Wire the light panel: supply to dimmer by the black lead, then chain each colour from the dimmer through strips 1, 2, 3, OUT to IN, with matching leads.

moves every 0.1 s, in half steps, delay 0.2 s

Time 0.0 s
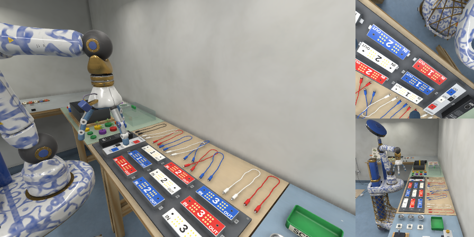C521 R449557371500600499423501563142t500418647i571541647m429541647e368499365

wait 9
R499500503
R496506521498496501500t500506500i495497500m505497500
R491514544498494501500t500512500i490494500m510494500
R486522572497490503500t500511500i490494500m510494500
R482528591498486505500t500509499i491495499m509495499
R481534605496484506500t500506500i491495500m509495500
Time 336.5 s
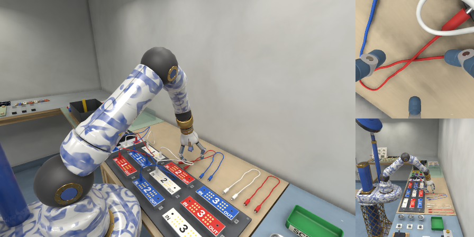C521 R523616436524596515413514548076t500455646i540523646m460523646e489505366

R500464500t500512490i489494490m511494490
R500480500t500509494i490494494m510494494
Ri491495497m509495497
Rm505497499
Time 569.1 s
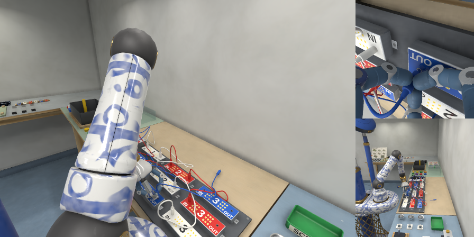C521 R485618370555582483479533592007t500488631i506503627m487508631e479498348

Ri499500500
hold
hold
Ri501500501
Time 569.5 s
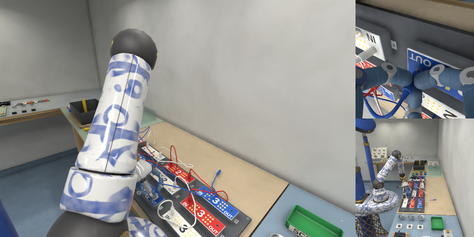C521 R485618370555582483479533592007t500488631i507504628m487508631e479498348

R502502499501500508500t499509494i497498497m511491492
R502502499504500518500t499511493i495497496m512490491
R503500501506500528500
R503500501506500532500
R502502499505500526500
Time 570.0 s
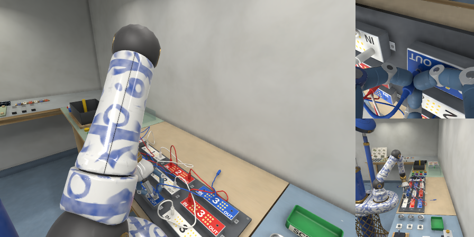C521 R485618370546587485475529592006t500488631i506504627m487508631e483495344

R500504500502500514500
R498506501
R498508501
R498508501
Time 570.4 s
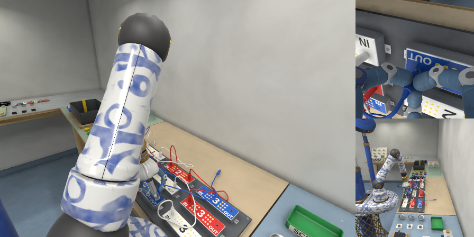C521 R486619370536593487472524593006t500488632i505504627m487507631e487493340

R498508501i497497499m513490490
hold
hold
hold
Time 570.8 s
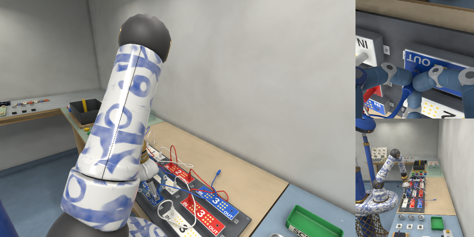C521 R485619370536593487472524593006t500488632i505503626m487507631e486493340

hold
R500504500t500509494i499498500m510492493
R500498500502500504500t500503498i499499500m504497498
R500488500510498513500t500499500i501500500m499500500
R502478499518496525500t500498500i501501500m499501500
R505472498517498534500t500498500i502502500m498501500
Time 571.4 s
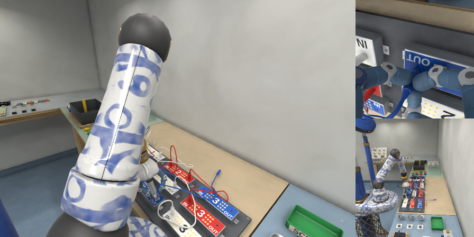C521 R485618370532594489471521593007t500487632i505503627m487508632e487492337

R509476500513500538500t500498499i503502500m498501499
R510484502507500536500t500496500i504502501m497501500e553492448
R510490502505500531500t500496500i506503503
R505494502505500520500i507504505m499500501
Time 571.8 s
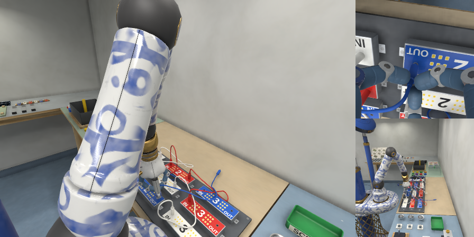C521 R486614370508600499467504594013t500484632i508505627m484509631e494486324

Rm500500501
Rt500499501i504502503
Ri503501502
Rt500503500i499499501m502499500
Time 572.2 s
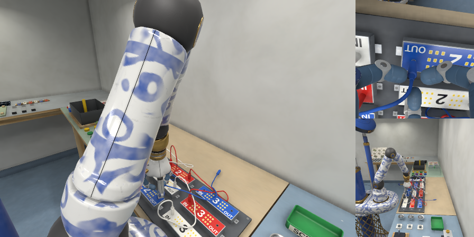C521 R486613370500600501467499594021t500481633i515509632m483509633e499487321

R502500495497500499500t500506500i496498501m504498500
R503500492m504498500
Rt500504500i495497500m504498500
R501502497t500504500i495497500m504498500
R500506500t500504500i495497500m504498500
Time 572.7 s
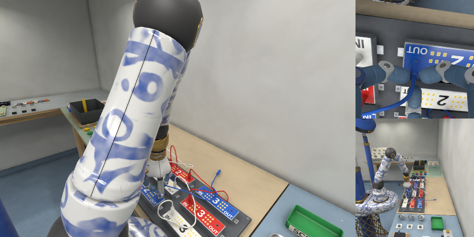C521 R487613369500600500467500594013t500486633i512507633m487507633e498487320

R500510500t500504500i495497500m504498500
R500514500t500505500i499500500m502499500
R499522498t500502499i497499498m503499498
R499528498t500504497i495497496m506497496
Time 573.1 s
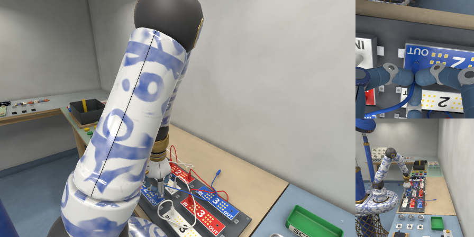C521 R487614369500600500467500594005t500490633i508504633m489506633e499487321

R500528500t500503498
R502526499
R504526498m505497499
R504526498498500501500
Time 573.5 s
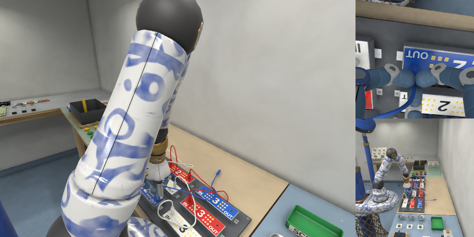C521 R486616369500600500467500594004t500491630i508505630m490506630e499488323

hold
Rt500503501i493495499m507496499
hold
Rt500504500i492495498m507495498
R504520500t500500501i496497500m504497500
R503516501t500494503i503501502m498501502
R503512501t500489503i508505503m493504503
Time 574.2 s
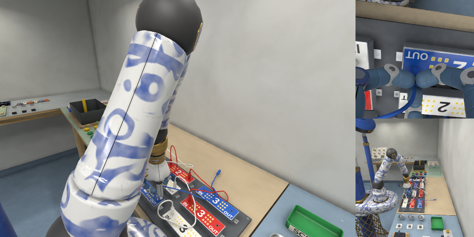C521 R486616369500600500466500594005t500491629i509505629m490506629e499488324

R504510500t500489504i510506504m492505504
R502506499t500488505m490506505
R500500500t500496502i504502501m489506508
R500494500i501501500m497502502
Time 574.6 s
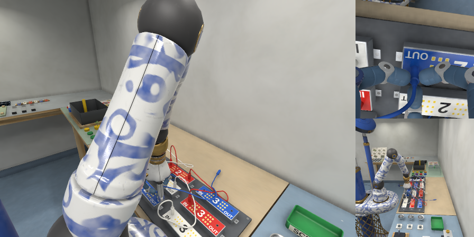C521 R486617369500600500467500594019t500481632i516509632m487508629e500489324

R500490500t500503500i498499500m502499500
R494478501t500505498i497498498m504497497
R488464503t500502499i499499500m502498499
R479452503m501499500
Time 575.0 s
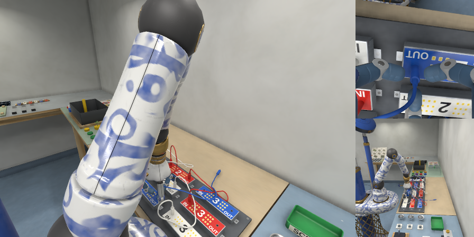C521 R486616369500600499467501594024t500480633i517510633m482511633e499488322

R474448505t500499501
R472440506
R474438505
R482446504
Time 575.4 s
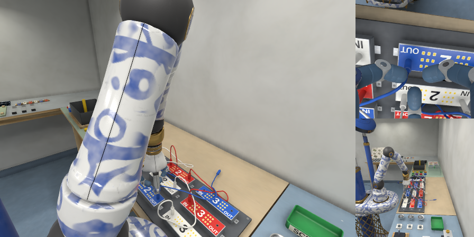C521 R482606370500600500467500594022t500481632i516509632m484509633e492483315

R490460502
R496480502
hold
R500500500
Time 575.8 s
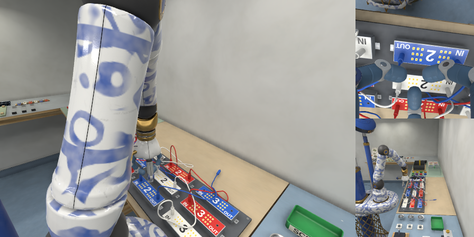C521 R478595371500600500467501594022t500481633i516509633m484509633e485480310

hold
R505500502500502500500
R521500512504514498500
R543498527507530497500
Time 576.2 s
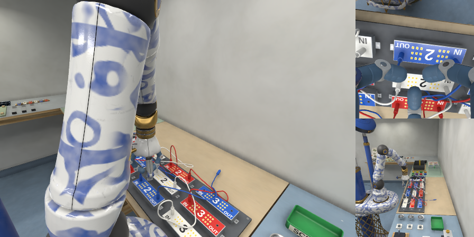C521 R478595371500600499467501594022t500481633i516509633m484509633e486480310

R566496540511550495500
R586496554515564493500
R598496561520574495500
R607494566523580496500
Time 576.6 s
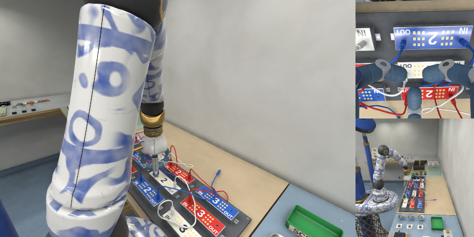C521 R489595377503600505492496600022t500481633i516509633m484509633e489481312

R610494569523582498500
R610496569526582499500
R609504567528580503500e537522529
R608516565531580506500
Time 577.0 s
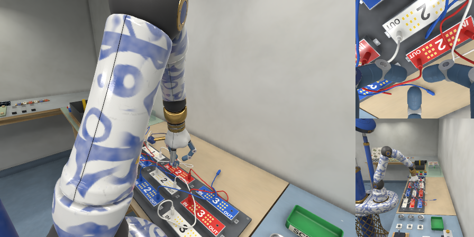C521 R511594391510598516546481587022t500481633i516509633m484509633e495484317

R607538562532580508500
R601554558533578509500
R595560556534576513500
R594564552534572513500
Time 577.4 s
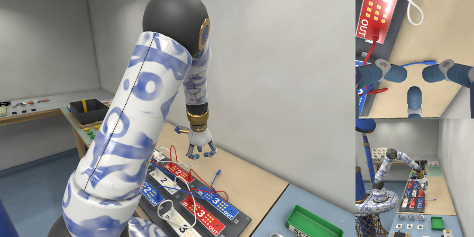C521 R533599405518594528586471543022t500481633i516509633m484509633e504492327

R572572538526554510500
R546580525519534507500
R521570512512516503500
R506554504506506499500
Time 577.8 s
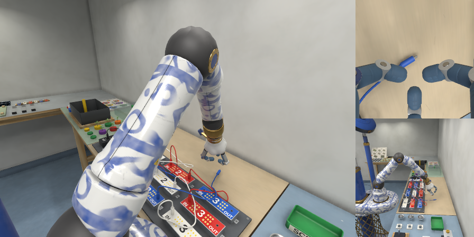C521 R550613414524590537597476496022t500481633i516509633m484509633e510502339

R500528500
R497510499
R497500499500500500500
hold
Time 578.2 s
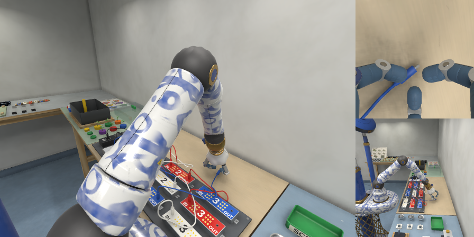C521 R552622415525588540597477490022t500481633i516509633m484509633e510506343

hold
R500500500
R499504498
R501508497
R500512496
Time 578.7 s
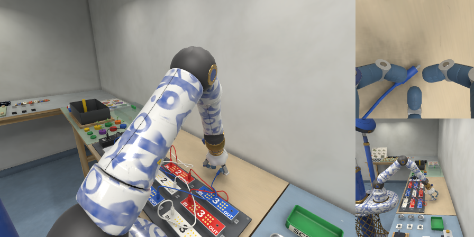C521 R552622415525588540597477490022t500481633i516509633m484509633e510506343

R500512496
R499512498
R500510500
R500510500
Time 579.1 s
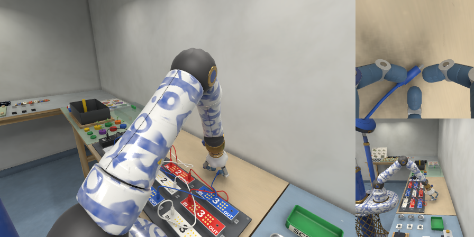C521 R551625415525588540597477490022t500481633i516509633m484509633e510507344

R499510498
R499512498
R500510500
R500510500
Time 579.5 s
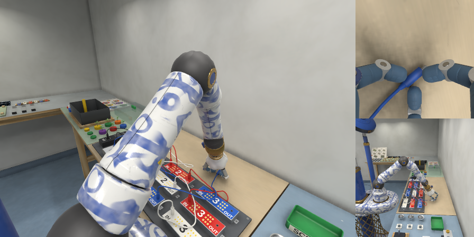C521 R551627415525588540597477490022t500481633i516509633m484509633e510509346

R500510500
R500500500
Rm499500501
hold
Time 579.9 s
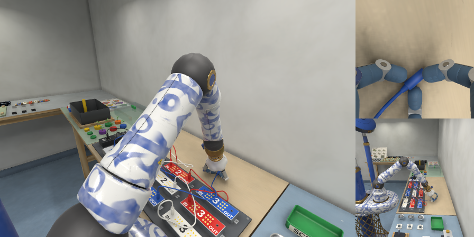C521 R551628415525588540597477490021t500482632i516509633m485510632e510509346

hold
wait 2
R500506500m499500501
R500512500
R500514500
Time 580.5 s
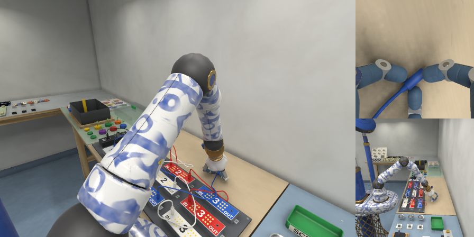C521 R551628415525588540597477490021t500481633i516509633m484509632e510509346

hold
Rm497500502
Ri499500500
Rt500501501i498499500m500498501
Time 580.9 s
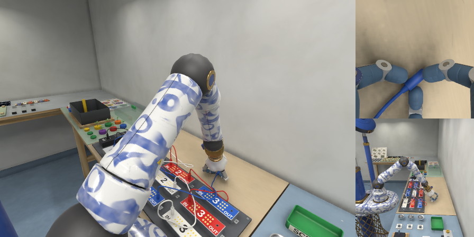C521 R551629415525588540597477490020t500482631i517509632m486510632e510509347

Rt500503501i496498500m502497501
R502514499t500503501
R500516500t500503501m500499501
Rt500503501m498500501
Rt500503501
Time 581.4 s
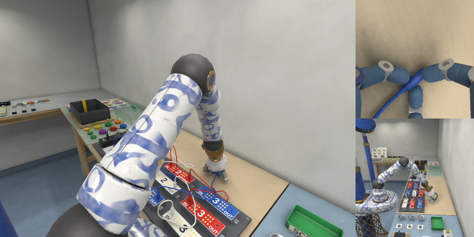C521 R552629415526588540597476490016t500485632i517508632m487508632e510510347

Rt500499500i498500500m500498500
R501518497498500501500t500501498i495498498m504496498
Rt500503497i491496496m507494496
R500516500t500505497i490495495m507494495
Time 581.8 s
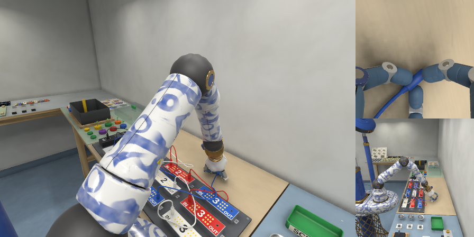C521 R551629415526588540597476490015t500488632i517509632m488509631e510510347

hold
R500516500i496497499m507494495
Ri499499502m507493495
hold
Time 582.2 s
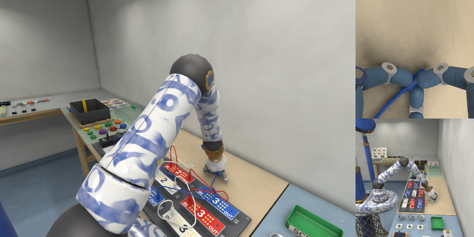C521 R551629415526588539597476490008t500489631i509505626m489509631e510510347

Rt500505497i501501504m506492495
Ri499500502m506493495
hold
hold
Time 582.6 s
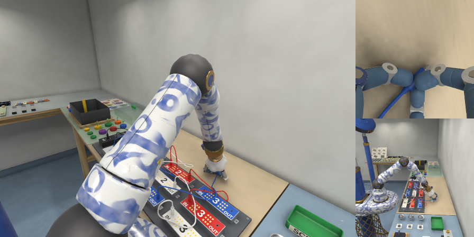C521 R551629415526588539597476490007t500489631i508504626m490510631e510510347

R502504499
R502494499t500504498i501500503m505493496
R502482499t500503498i502501504
R500472500t500503498i503502504m504494497
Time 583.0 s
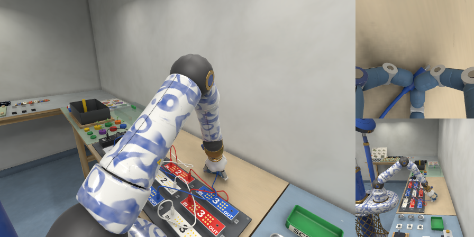C521 R551629415525589539597476491006t500489631i507504625m490510631e510509347

R500468500t500502498i503502503m502495497
R500472500
R500482500i501500500m502496497
R500492500m502497498
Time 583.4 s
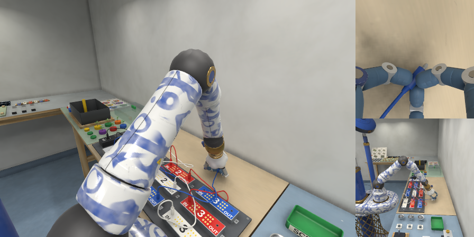C521 R551624415525588539597476491009t500488632i510506629m489509632e509506344

hold
hold
R500488496495506513500t500501500i501500501m501499500
R500474491488512527500
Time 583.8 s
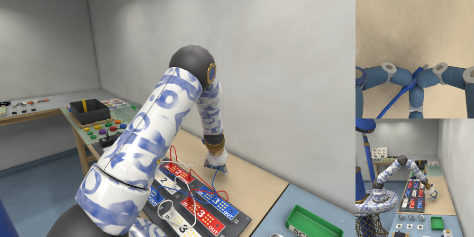C521 R551622415525588539597476491009t500488632i510505629m489508632e509505343

R501456487481520541500i502502502m501498499
R497444484475526551500t500502499i501501501m502498498
R495438480467530559500i500501500m503497497
R493438475463532563500t500503498i499499499m504497497
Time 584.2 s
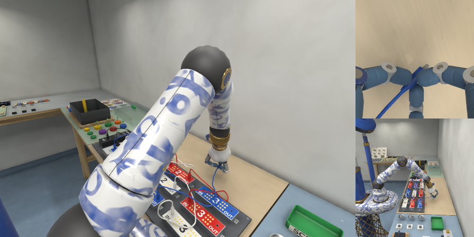C521 R551616412510595528598495481010t500487632i511506630m489509632e519507335

R486448465456534564500i498499499
R478462455450534560500t500504497m505497497
R472472447447534557500
R470480443443532554500t500505498m505495497
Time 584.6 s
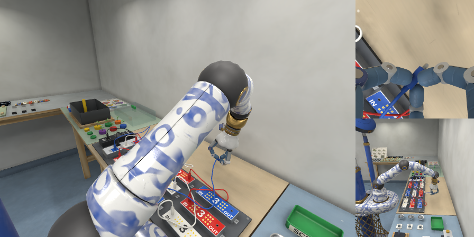C521 R548605405473596503586526455009t500488632i511506629m490509632e526517339

R463496438444526547500i499499501
R456516436450520540500e526556508
R451540441466512526500e519524489
R454556451
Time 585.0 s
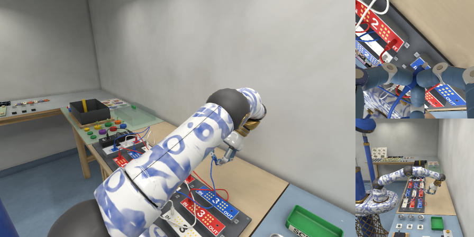C521 R540602392441578480563529428008t500488633i510505630m491510632e531530343

R461550467
R472536477
R488518488
Rt500504497i500500501m503494496
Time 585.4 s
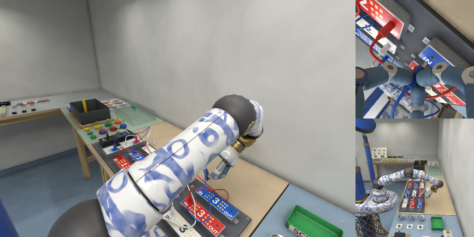C521 R531612383434570474558526423008t500488633i510505630m491510633e533529340

Rt500503497i502501501m502495497
hold
hold
Rm502495497
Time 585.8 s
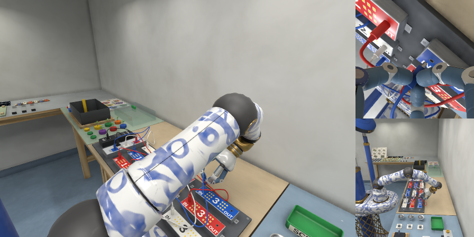C521 R530613382434570474558526423009t500488632i511506630m490510633e533529340

hold
hold
hold
R500506500
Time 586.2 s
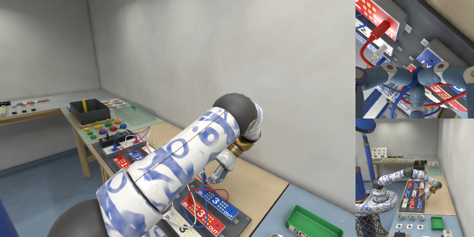C521 R530613382434570474558526423010t500488632i512506631m490509632e533529340

R499512498499504498500
R497512493497512499500
R495506485495520498500t500503498i498499499
R496504486497516499500
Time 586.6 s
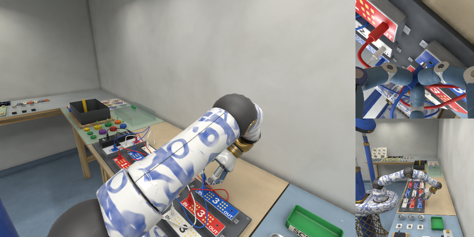C521 R530615382433570476555525421010t500488632i512506631m490509632e533528339

R497506493
R496508495
R495508494
R495506494499500498500
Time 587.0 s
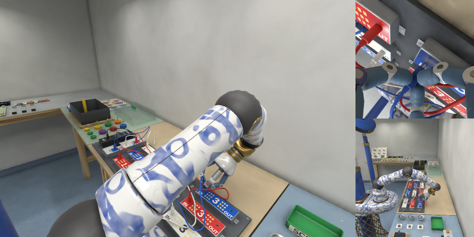C521 R529616380432570480549524417009t500488632i511506630m490509632e534527337

R496504495501500497500
R499504498501500493500
R502506499501500488500
R500506500503500481500t500504498i499500500m504495497
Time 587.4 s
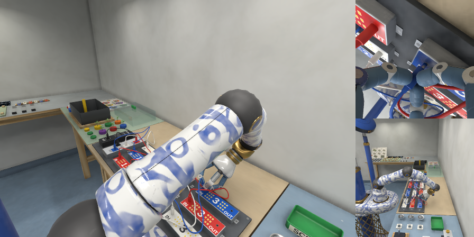C521 R529617379434572480550523417009t500488632i510505629m490509632e533525337

R501506502503500477500
R500504500503500483500i499500500
Rt500505498
Rt500505497i498499499m506495496
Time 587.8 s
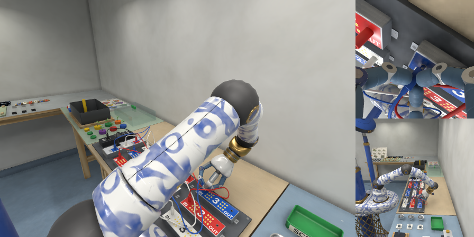C521 R529618379443580481553519417008t500488632i509505629m489508632e529519336

hold
R503502501t500506497i498499499m507494495
R505502502498500496500t500507496i497498498m508493494
R508502503499500494500i497498498m509493494
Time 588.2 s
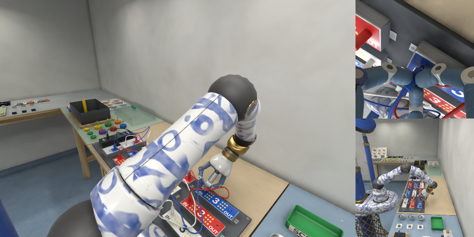C521 R529618379444581482553519417008t500488632i508505629m489508632e529519336

R509504505501500493500
R509504505501500493500t500508495i498499499
R506506504
R503506501
